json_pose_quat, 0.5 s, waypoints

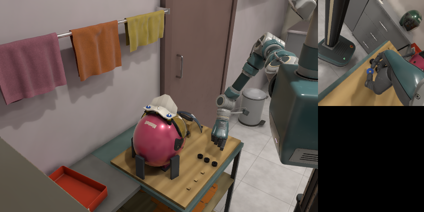R 196 -392 835, 0 1 -100, 11 99 1, 7, tips 18 32 106, 18 63 108, 6 44 64, -10 41 58, -22 41 52. Base. Camera 308 642 1639, 17 -85 -50, -98 -19 0
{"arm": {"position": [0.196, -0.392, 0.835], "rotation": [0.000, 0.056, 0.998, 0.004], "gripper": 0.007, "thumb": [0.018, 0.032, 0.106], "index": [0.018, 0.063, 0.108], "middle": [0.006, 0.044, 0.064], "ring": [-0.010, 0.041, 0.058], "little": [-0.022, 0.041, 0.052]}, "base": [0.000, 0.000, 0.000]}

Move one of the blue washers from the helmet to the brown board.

{"arm": {"position": [0.186, -0.401, 0.789], "rotation": [0.005, 0.065, 0.998, 0.001], "gripper": 0.000, "thumb": [0.018, 0.035, 0.105], "index": [0.019, 0.060, 0.106], "middle": [0.006, 0.045, 0.064], "ring": [-0.011, 0.042, 0.058], "little": [-0.021, 0.040, 0.053]}}
